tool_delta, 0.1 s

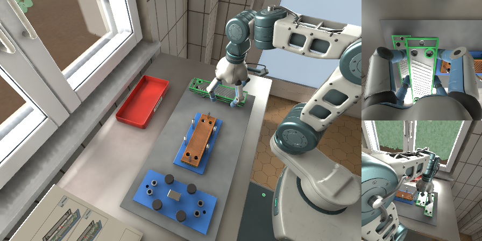R 164 547 518, 0 100 0, -93 0 -37, 83, tips 0 -51 157, 52 0 157, 0 52 157, -51 0 157. Base. Camera 1570, -1 81 59, 100 2 0

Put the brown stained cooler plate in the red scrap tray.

R494493506500500500485t500516497i473500493m500473493r526500494 B500500500
